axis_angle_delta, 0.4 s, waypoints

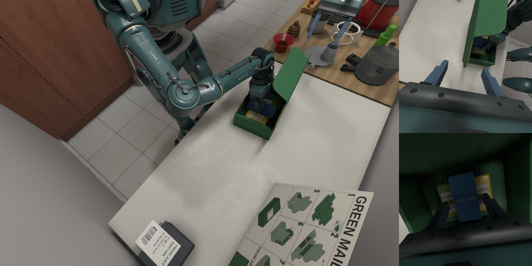R 463 -10 60, 21 2 -98, 9 -100 0, 74. L 535 199 251, 4 -60 -80, -100 -9 2, 74. Base. Camera 599 -526 710, -35 35 -87, 79 61 -8

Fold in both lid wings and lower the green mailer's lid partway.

right position: -1.3 -2.3 7.2; rotation: 0.23 -0.18 0.96 6.4
left position: 0.0 0.0 0.0; rotation: 0.56 -0.03 0.83 0.2
base: 0.0 0.0 0.0
